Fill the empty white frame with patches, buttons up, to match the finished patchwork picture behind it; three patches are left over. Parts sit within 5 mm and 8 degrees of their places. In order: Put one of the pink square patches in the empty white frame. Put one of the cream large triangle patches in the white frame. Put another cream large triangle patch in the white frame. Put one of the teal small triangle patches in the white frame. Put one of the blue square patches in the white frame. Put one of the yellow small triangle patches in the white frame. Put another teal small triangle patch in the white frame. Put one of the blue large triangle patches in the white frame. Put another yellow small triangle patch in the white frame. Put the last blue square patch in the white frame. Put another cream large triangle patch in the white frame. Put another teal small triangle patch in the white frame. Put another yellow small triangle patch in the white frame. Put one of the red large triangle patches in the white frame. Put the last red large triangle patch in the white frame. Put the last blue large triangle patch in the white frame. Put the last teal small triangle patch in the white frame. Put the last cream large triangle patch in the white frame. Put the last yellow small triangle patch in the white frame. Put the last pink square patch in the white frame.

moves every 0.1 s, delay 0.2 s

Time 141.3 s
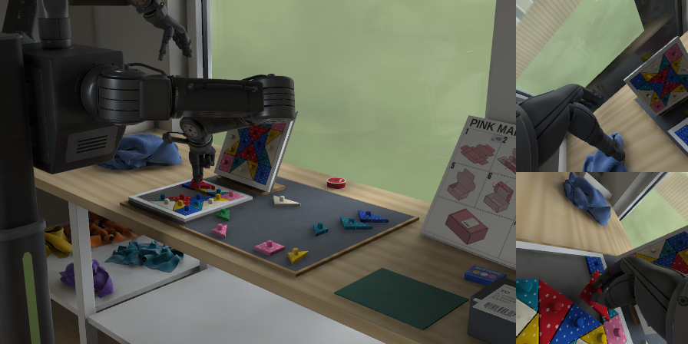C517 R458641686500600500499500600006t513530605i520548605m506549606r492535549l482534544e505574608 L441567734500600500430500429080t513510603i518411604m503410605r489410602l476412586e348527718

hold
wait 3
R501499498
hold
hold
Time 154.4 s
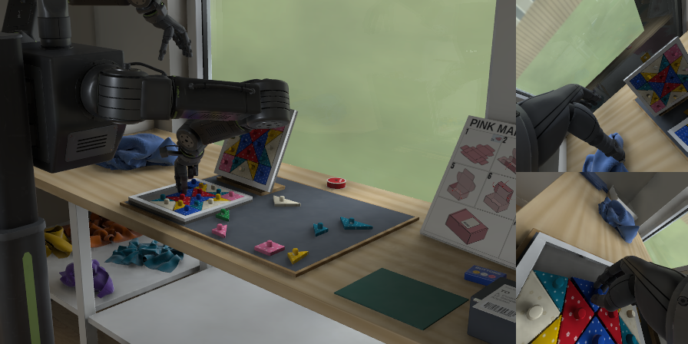C517 R449649686500600500468500595010t512527605i520549606m505551605r491536548l482534544e503577612 L441567734500600500430500429080t513510603i518411604m503410605r489410602l476412586e348527718

Rr500497503l501498503
R500497499i500502500m500501500r500498503
R500490499t500498500i500502500m500502500r500500502l501499502
R502482497r500500502e503485498
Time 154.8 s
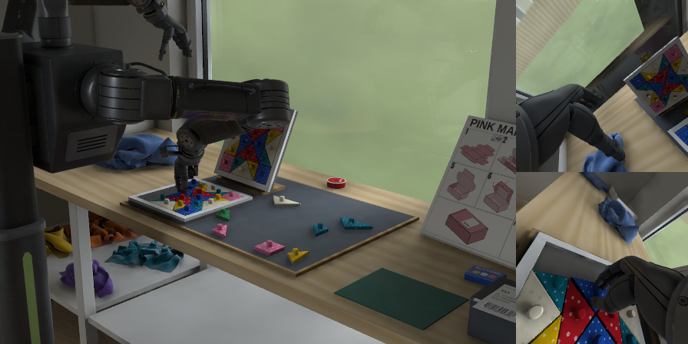C517 R449649686500600500468500595019t512523605i520555606m505555605r491534551l482533546e503577612 L441567734500600500430500429080t513510603i518411604m503410605r489410602l476412586e348527718

R509479492l500500501e507481490
R519481486r500500502l500500501e511479480
R532485477r500500502l500500501e514479468
R544488470501501500500e516480457
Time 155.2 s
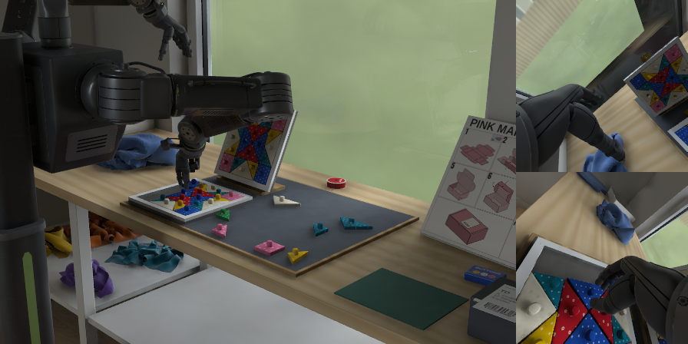C517 R450643685500600500468500595022t512522605i520556606m505557605r492534553l482532548e504573611 L441567734500600500430500429080t513510603i518411604m503410605r489410602l476412586e348527718

R552493464r500500502
R557496461500501500500r500500501l500501501
R559499460
R559499460499501500500e504490444
